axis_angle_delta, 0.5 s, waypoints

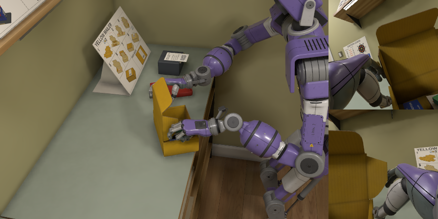R 589 -57 916, 51 62 -60, 84 -19 51, 61, tips 16 11 124, 24 88 125, 7 86 125, -10 40 66. L 502 178 922, 64 -13 -76, -75 -29 -59, 44, tips 12 -15 124, 24 -74 125, 6 -73 125, -10 -40 66. Base. Camera 419 1296 1921, 9 -79 -61, -100 -8 -4

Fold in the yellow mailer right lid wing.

right position: -0.1 0.3 -0.5; rotation: -0.45 0.47 0.76 0.8; gripper: 7.4; thumb: -0.2 -0.6 0.1; index: -0.1 0.0 0.1; middle: -0.1 -0.2 0.0; ring: 0.0 0.0 -0.1
left position: 0.0 -0.1 -0.4; rotation: -0.05 1.00 -0.06 0.6; gripper: 5.1; thumb: 0.1 0.6 0.1; index: 0.1 -0.1 0.1; middle: 0.0 0.0 0.0; ring: 0.0 0.0 0.0
